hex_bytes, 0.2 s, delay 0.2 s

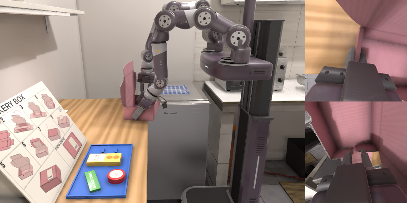R -46 404 1334, -6 100 0, -99 -6 15, 31. L -92 454 1118, -58 81 9, 16 1 99, 14. Base. Camera 1378, 0 32 95, 100 1 0

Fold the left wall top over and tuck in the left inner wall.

7E27FA7868028038E1A8F8267FE7D781380180CEFA800800800
